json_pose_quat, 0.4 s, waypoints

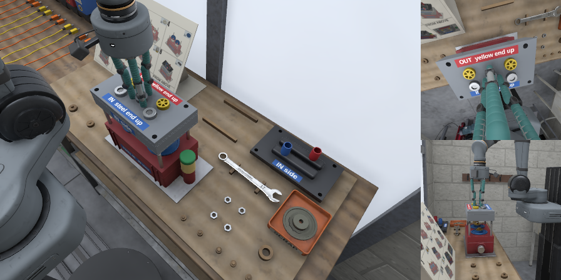R 406 48 1102, 1 0 -100, 48 -88 1, 29. Base. Camera 155 -365 1560, 46 37 -81, 65 -76 2
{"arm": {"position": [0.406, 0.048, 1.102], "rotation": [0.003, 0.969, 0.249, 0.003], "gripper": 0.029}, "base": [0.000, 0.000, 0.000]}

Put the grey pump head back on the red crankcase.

{"arm": {"position": [0.404, 0.049, 1.098], "gripper": 0.000}}
